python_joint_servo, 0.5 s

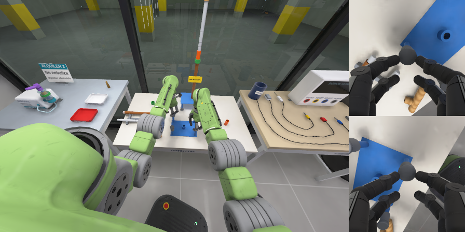R joints -31 40 42 15 140 119 -55, 586 105 830, 0 0 -100, -70 -71 0, 23, tips 18 -18 147, 18 21 146, -18 20 147, -18 -20 147. L joints 11 29 52 20 44 -125 93, 631 304 828, 0 0 -100, -50 -87 0, 23, tips 19 20 146, 18 -19 147, -18 -20 147, -18 20 146. Torso joints 615. Base. Camera 106 35 1460, 60 28 -75, 42 -91 0
right.servo_j([-0.539, 0.691, 0.734, 0.263, 2.436, 2.080, -0.955])
right.gripper.move(0.023)
right.move_thumb(0.018, -0.018, 0.147)
right.move_index(0.018, 0.021, 0.146)
right.move_middle(-0.018, 0.020, 0.147)
right.move_ring(-0.018, -0.020, 0.147)
left.servo_j([0.190, 0.499, 0.908, 0.349, 0.769, -2.187, 1.630])
left.gripper.move(0.023)
left.move_thumb(0.019, 0.020, 0.146)
left.move_index(0.018, -0.019, 0.147)
left.move_middle(-0.018, -0.020, 0.147)
left.move_ring(-0.018, 0.020, 0.146)
torso.move(0.615)
base.move(0.000, 0.000, 0.000)

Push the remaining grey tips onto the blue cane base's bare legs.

right.servo_j([-0.540, 0.694, 0.721, 0.266, 2.443, 2.069, -0.949])
right.gripper.move(0.008)
right.move_thumb(0.018, -0.009, 0.146)
right.move_index(0.018, 0.014, 0.146)
right.move_middle(-0.018, 0.011, 0.147)
right.move_ring(-0.018, -0.011, 0.147)
left.servo_j([0.190, 0.499, 0.898, 0.352, 0.763, -2.177, 1.624])
left.gripper.move(0.009)
left.move_thumb(0.019, 0.013, 0.146)
left.move_index(0.018, -0.013, 0.146)
left.move_middle(-0.018, -0.009, 0.146)
left.move_ring(-0.018, 0.011, 0.147)
